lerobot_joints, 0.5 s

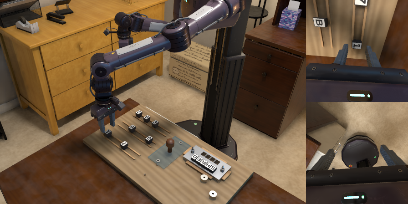R joints -2 0 -12 114 -2 -112 34, 418 -147 892, 0 0 -100, -34 -94 0, 110. L joints 75 22 -93 32 -74 0 37, 621 289 841, -1 0 -100, 90 44 -1, 41. Torso joints 783. Base. Camera 778 1218 1656, -28 -75 -60, -94 35 1
{"right_j1.pos": -1.8, "right_j2.pos": -0.1, "right_j3.pos": -12.2, "right_j4.pos": 114.3, "right_j5.pos": -1.5, "right_j6.pos": -112.3, "right_j7.pos": 33.5, "right_grip.pos": 100, "left_j1.pos": 74.9, "left_j2.pos": 22.1, "left_j3.pos": -92.6, "left_j4.pos": 32.2, "left_j5.pos": -73.8, "left_j6.pos": -0.5, "left_j7.pos": 36.6, "left_grip.pos": 37, "t1.pos": 782.5, "forward.pos": 0.0, "left.pos": 0.0, "turn_left.pos": 0.0}

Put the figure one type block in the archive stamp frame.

{"right_j1.pos": -1.8, "right_j2.pos": -0.2, "right_j3.pos": -12.1, "right_j4.pos": 114.2, "right_j5.pos": -1.5, "right_j6.pos": -112.3, "right_j7.pos": 33.5, "right_grip.pos": 100, "left_j1.pos": 74.8, "left_j2.pos": 21.6, "left_j3.pos": -92.7, "left_j4.pos": 31.5, "left_j5.pos": -73.5, "left_j6.pos": -0.4, "left_j7.pos": 36.4, "left_grip.pos": 38, "t1.pos": 782.5, "forward.pos": 0.0, "left.pos": 0.1, "turn_left.pos": 0.0}
